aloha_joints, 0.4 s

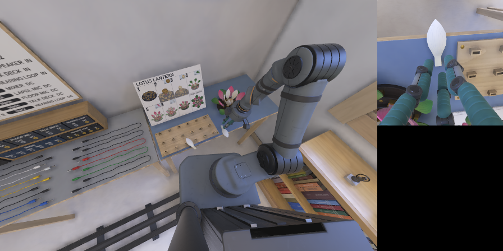R joints 77 -79 27 136 30 17 -94, 381 -101 57, 8 14 -99, -86 51 1, 22. Torso joints 691. Base. Head -4 61. Camera 5 164 759, 48 -3 -88, -7 -100 0
[1.338, -1.373, 0.470, 2.377, 0.523, 0.295, -1.649, 0.17, 0.691, 0.000, 0.000, 0.000, -0.070, 1.066]

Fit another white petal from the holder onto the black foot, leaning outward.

[1.876, -1.737, 0.563, 2.268, 1.190, 0.382, -2.091, 0.17, 0.690, 0.000, 0.000, 0.000, -0.073, 1.065]
